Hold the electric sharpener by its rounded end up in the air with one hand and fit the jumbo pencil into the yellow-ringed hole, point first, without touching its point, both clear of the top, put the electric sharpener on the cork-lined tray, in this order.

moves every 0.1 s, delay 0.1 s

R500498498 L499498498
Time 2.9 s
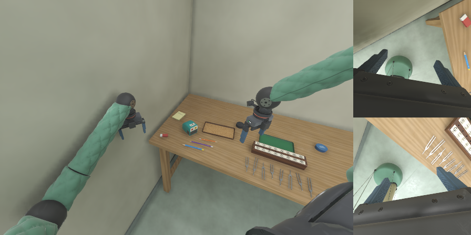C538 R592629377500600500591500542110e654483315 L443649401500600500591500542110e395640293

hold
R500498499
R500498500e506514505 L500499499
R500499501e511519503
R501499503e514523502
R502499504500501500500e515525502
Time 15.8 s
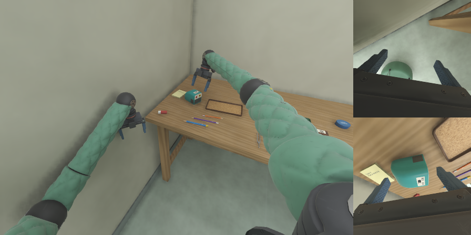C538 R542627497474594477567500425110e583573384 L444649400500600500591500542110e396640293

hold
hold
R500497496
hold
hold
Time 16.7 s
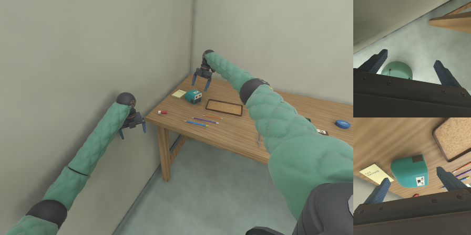C538 R542626497476594476569500428110e582572385 L443649400500600500591500542110e395640293

R488485496505471496500
R488489496504468497500
R491495496503467499500
R491499496502467500500
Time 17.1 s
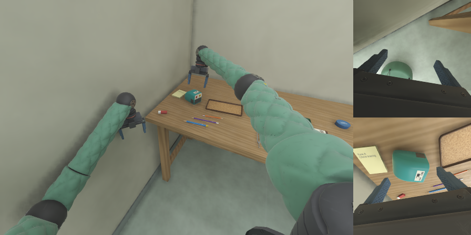C538 R537622497489596475591500459110e576568386 L444649400500600500591500542110e396640293

R491499496502467500500e459491505
R491499496502467499500
R492498497502467500500 L500498499
R491499497502467500500
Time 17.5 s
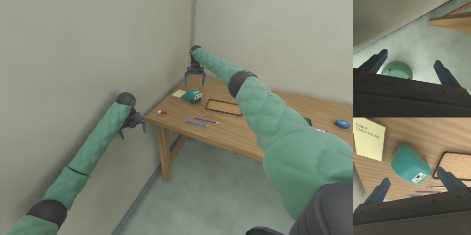C538 R534622497501597475600500506110e570566387 L444649400500600500591500542110e396640292

R491500497502467501500
R491506498502468501500
R492514498502472501500
R493527498501483500500
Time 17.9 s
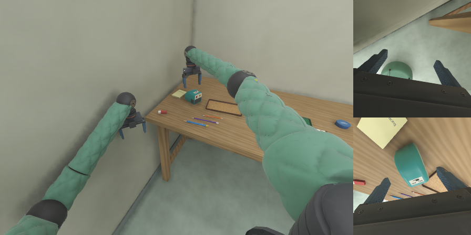C538 R531623497511598481586500551110e570566387 L444649400500600500591500542110e396640293

R498535497500494500500
R499536497e467515499
R501531496e468513500
R500524497e467512499 L500498498
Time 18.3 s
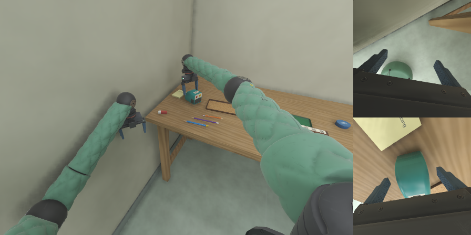C538 R529637497513598483577501564110e567572387 L444649401500600500591500542110e396639293

R500521496e466512498
R500511496e467508499
R499502496
R500498496
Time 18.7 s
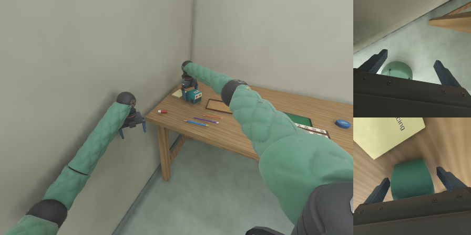C538 R529646497513598483577500563110e565575386 L444649400500600500591500542110e396639293

hold
R500497496501500500460
R500498496501500500460
R500498497500500500460
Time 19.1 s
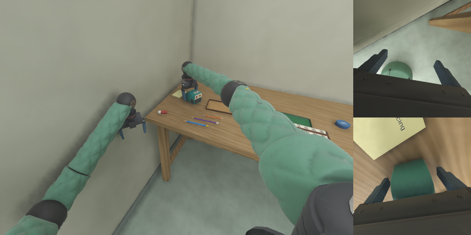C538 R529647497513598484577500563110e565576386 L444649400500600500591500542110e396640293

R499497497500500500460
R499497496500500500460
R501497496500500500490
R500495496500500500490
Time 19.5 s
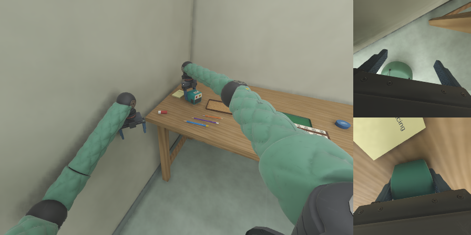C538 R529647497513598484577500563073e565576386 L444649400500600500591500542110e396640293

R500484496500500500490
R501471496500502500500
R506459492500508500500
R512456488500516500500
